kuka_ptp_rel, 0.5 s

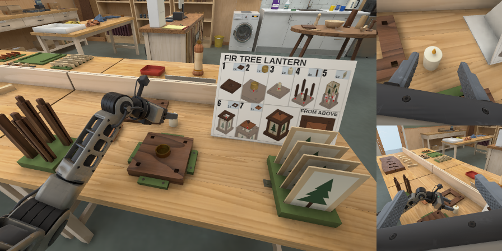R joints 71 41 -15 139 -105 76 25, 355 -80 453, 63 77 -11, 77 -61 19, 110. L joints 34 20 -19 95 -142 65 -7, 611 136 89, 70 -42 -57, -51 -86 0, 64. Torso joints 404. Base. Camera 125 8 438, 77 8 -64, 10 -100 0

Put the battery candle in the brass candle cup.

R: PTP_REL {A1 -0.06, A2 0.01, A3 0.00, A4 -0.03, A5 -0.01, A6 -0.03, A7 -0.06}
L: PTP_REL {A1 2.65, A2 -1.44, A3 -0.82, A4 -5.61, A5 0.12, A6 -1.98, A7 -1.48}
